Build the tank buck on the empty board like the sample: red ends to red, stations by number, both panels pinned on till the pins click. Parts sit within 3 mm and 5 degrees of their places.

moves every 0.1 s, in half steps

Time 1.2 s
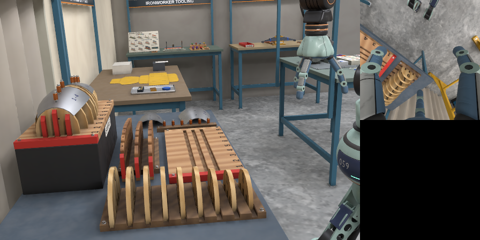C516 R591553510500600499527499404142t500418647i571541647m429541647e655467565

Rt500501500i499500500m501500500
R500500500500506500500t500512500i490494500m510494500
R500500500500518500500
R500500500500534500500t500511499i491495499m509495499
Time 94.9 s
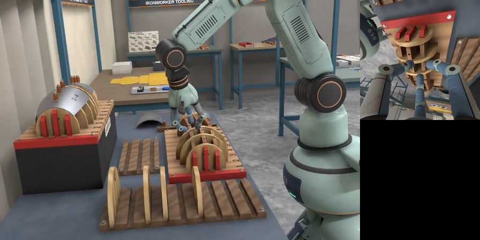C516 R504583534518594530415499552030t500477647i519512646m480512646e564477530

R498500377498460499500
R498500377498460499500
R498500375498460499500
R498500375498460499500
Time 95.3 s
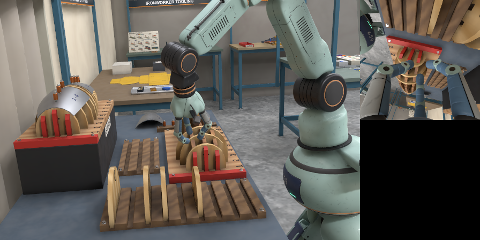C516 R504583507508594534403500524030t500477647i519512646m480512646e564478521

R498502375498460499500
R498506381498462499500
R498528410498472499500
R498548445497484501500
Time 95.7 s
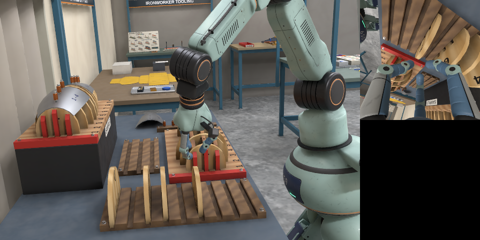C516 R504585482499594535400500498030t500477647i519512646m480512646e561483510

R498546475497492501500
R499532493
R500518500
hold
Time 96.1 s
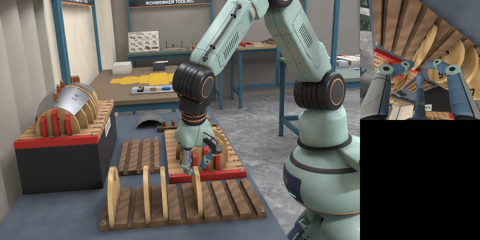C516 R504593479498594534400500494030t500477647i519512646m480512646e558486506

R499500502500500500500
hold
hold
R503514499
R503530499t500506500i496497500m505497500
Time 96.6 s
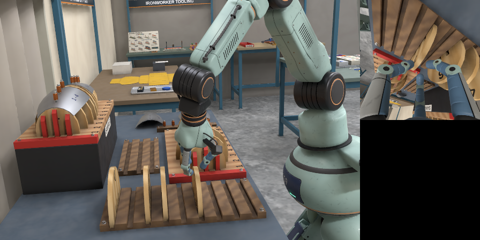C516 R504594479498594534400500494030t500477647i519512646m480512646e558486506

R502536496t500505499i496497499m504497499
R501532498t500513495i484490492m516490492
R501518498t500505500i496498500m504497500
Rt500498501i503502502
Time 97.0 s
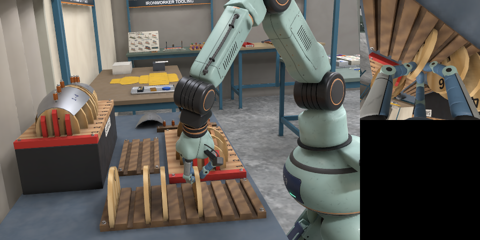C516 R504600478498594534400500494012t500483645i510508643m489508644e556488504

R500502500t500499500i503500502m497500502
Rt500513492i486490490m514490490
Rt500526485i471482477m528483476
Rt500530480i467481471m532481469
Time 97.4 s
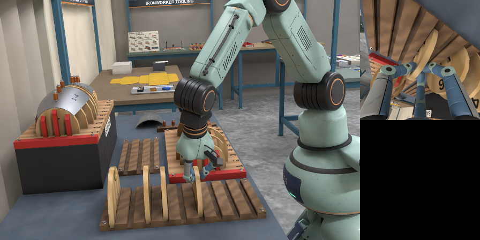C516 R504600478498594534400500494006t500484645i506506642m494506642e556488504

Rt500530480i476482478m525482476
Rt500529481i474482475m526482475
R500496500
R500486500
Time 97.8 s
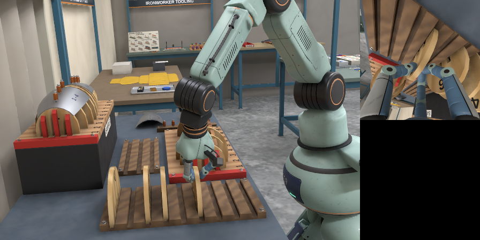C516 R504600478498594534400500494006t500485645i505507641m495507642e556488504

R502470501
R503442508
R505416518
R510396531
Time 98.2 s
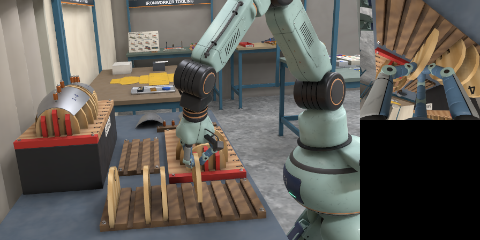C516 R505588480497594534400499494006t500485645i505507641m495507642e561483509

R513386541500502500500
R512392558500510500500
R509408578501520498500
R503446602501532498500
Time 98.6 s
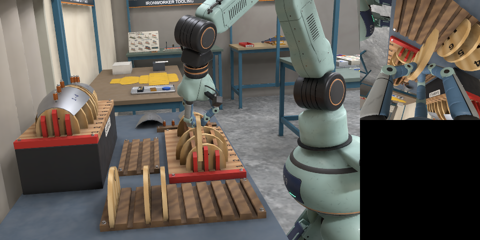C516 R507565493500594533400499501006t500485644i505507641m495507642e572475521

R498480624503544499500
R496496632503550499500
R497498630502552501500
R496500632502552501500
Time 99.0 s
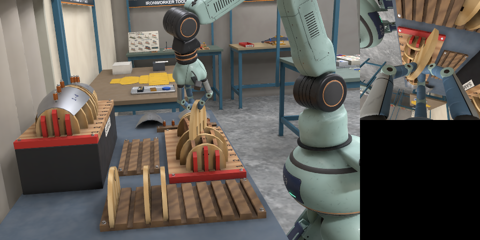C516 R507562521512594531407500536006t500485644i505507641m495507642e575472530

R496500632502550501500
R497500634503550499500
R497498634503552499500
R496498634502552501500
